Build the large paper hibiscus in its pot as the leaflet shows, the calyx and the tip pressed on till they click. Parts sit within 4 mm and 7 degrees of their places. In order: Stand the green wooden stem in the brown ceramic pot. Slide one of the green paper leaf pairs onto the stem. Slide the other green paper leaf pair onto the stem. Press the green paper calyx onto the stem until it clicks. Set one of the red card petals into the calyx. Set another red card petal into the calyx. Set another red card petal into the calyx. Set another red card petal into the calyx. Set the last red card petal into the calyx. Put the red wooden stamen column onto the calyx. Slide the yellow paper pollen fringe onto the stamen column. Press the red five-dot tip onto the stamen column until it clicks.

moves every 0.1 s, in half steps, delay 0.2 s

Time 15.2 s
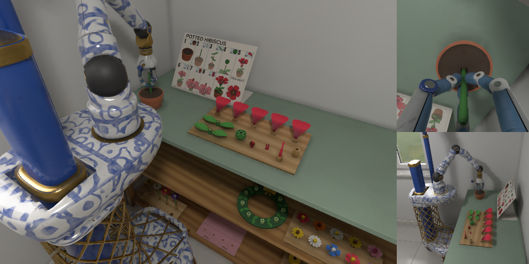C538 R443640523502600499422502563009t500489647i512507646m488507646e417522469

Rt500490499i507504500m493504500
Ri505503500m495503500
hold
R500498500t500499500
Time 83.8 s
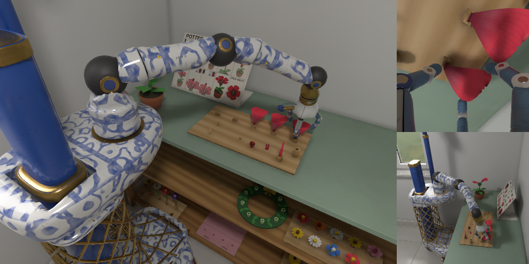C538 R604652455513596524551473582081t500453646i543524647m457524647e518567437

R498492501
R498496501
R500498500
hold
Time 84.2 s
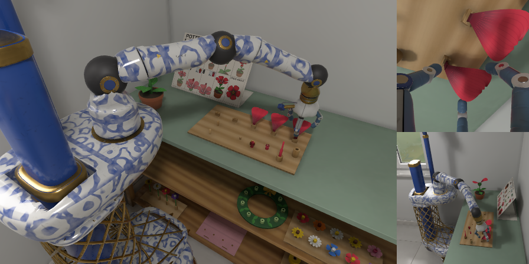C538 R603650455513596524551473582081t500453646i543524647m457524647e517566437

hold
R500494500
R500488500
R500482500
R500476500e498490505
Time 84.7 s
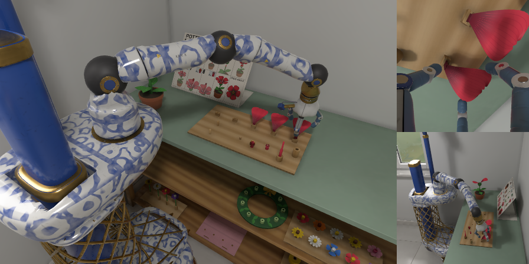C538 R603649455513596524551473582081t500453646i543524647m457524647e517565437

R500470500e495488508
R496468501
R481474507500496500500
R461480516498490501500
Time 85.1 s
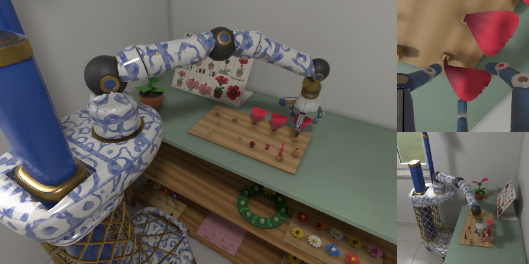C538 R603643455513596523551473582081t500453646i543524647m457524647e516562438

R438478529496484501500
R420472536496478501500
R408468540496476501500
R403466543494474502500e434428546
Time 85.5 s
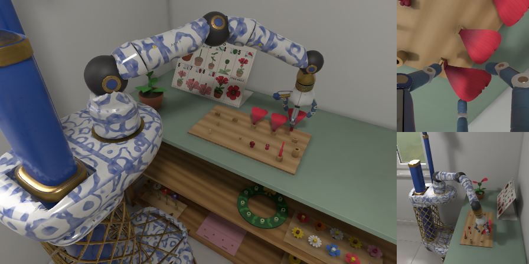C538 R593638459511597524543474586081t500453646i543524647m457524647e508548447

R399464544494474502500e430432541
R399466544494474502500e430436530
R401466543495474504500e431442521
R403466543495474504500e433446516
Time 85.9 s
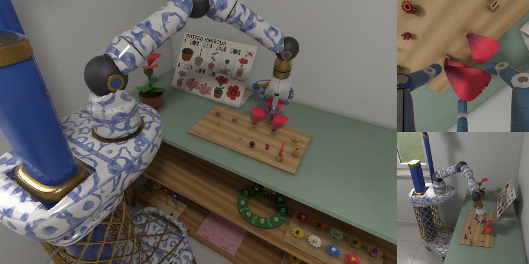C538 R571631469507597522526477594081t500453646i543524647m457524647e492531456

R401466543497472503500e431450511
R400464546497472503500
R402464545497474503500
R403466543497474503500
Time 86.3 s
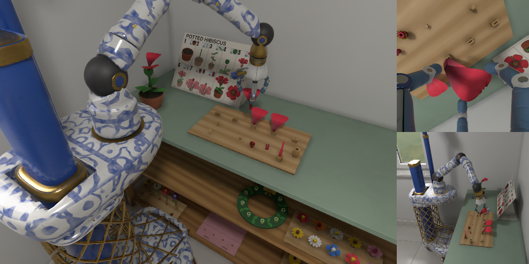C538 R549623478502598521507479598081t500453646i543524647m457524647e476519458

R403466543498472505500
R402466545500472504500e439466491
R402466545499474503500
R402466545499474503500
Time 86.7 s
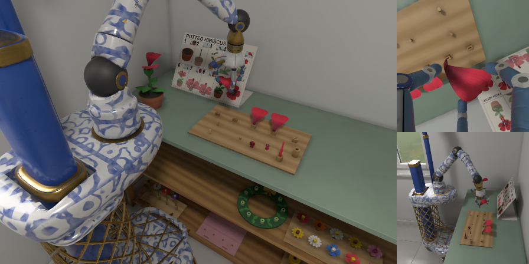C538 R527616488496598520487480597081t500453646i543524647m457524647e462510455

R403464543500472504500
R405464542500474504500
R403466544501474502500e455480476
R402466545501474502500e458484479
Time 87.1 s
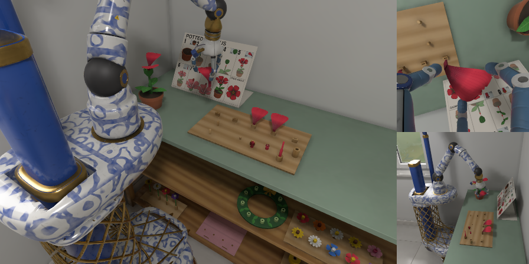C538 R505608497491598518468480593081t500453646i543524647m457524647e450503449

R401466543501474504500e464486479
R405466542501474504500
R405468542501474504500
R403466543504474505500
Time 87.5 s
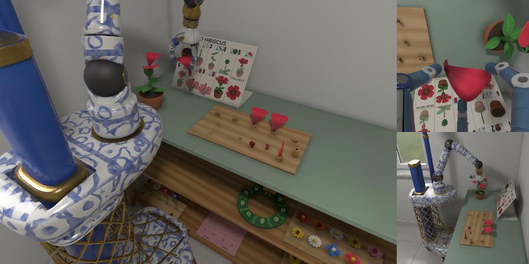C538 R483601507487598517451479584081t500453646i543524647m457524647e442500444

R402466545504474505500
R403468544503474503500
R402484545503474503500
R403504543504474505500e473510521
